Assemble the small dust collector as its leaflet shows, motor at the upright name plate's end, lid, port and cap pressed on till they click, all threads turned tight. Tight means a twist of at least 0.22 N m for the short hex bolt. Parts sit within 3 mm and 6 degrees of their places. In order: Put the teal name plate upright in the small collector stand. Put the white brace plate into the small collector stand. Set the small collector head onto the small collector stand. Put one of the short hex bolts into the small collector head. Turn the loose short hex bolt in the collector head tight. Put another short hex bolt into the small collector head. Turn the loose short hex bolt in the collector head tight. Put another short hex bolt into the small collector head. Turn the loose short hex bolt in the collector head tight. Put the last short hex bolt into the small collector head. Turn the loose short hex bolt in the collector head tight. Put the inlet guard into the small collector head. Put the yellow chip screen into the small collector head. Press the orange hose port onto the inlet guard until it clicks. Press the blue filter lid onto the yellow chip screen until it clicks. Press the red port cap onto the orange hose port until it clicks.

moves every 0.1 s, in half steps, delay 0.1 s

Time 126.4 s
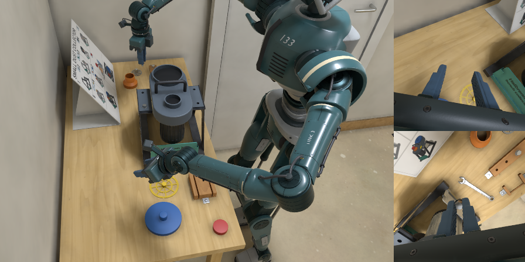C546 R457716550499600500529500596012e515640595 L472727425440569539554499584045e566663365

R509482401
R510490403e466484444
R515496402e466490441
R516498404e470498443
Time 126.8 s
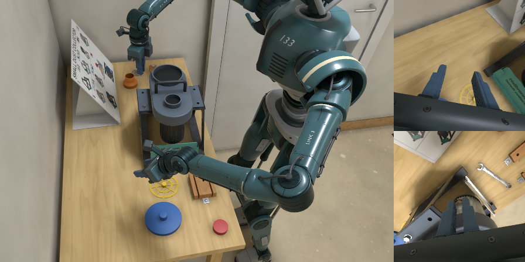C546 R459712525499600500529501596012e507637584 L472727425440569539554499584045e566664365

R517504420e475498447
R517508434
R514506454
R511504473
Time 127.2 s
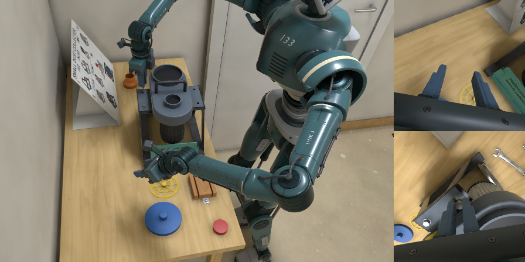C546 R463713510499600500530501596012e501637572 L472728425440569539554499584045e565664365

R505502489
hold
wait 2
R498502501
hold
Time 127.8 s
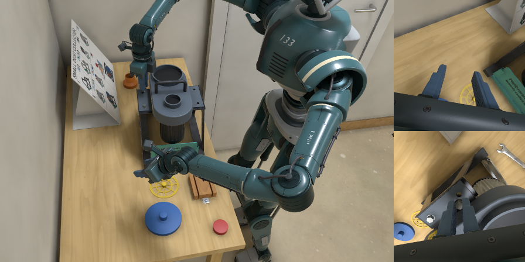C546 R464713506499600499529501596012e500637570 L472727425440569539554499584045e566663365

R496502501
R494504499
R494506499
R496508501
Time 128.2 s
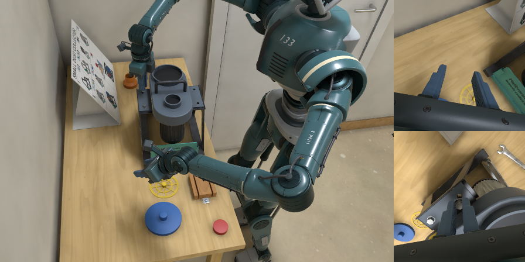C546 R463714506499600499530501596012e500637569 L472727425440569539554499584045e566663365

R497510502
R498510501
R500510500
R500512500
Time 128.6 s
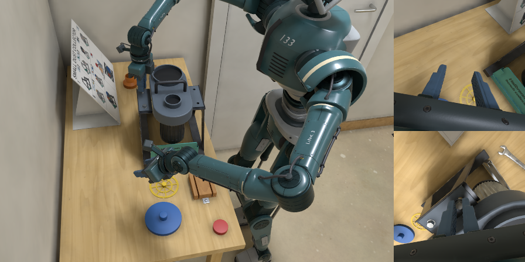C546 R462716506499600499529501596012e500638569 L472727425440569539554499584045e566663365

R500510500
R500500500
R499500498
hold
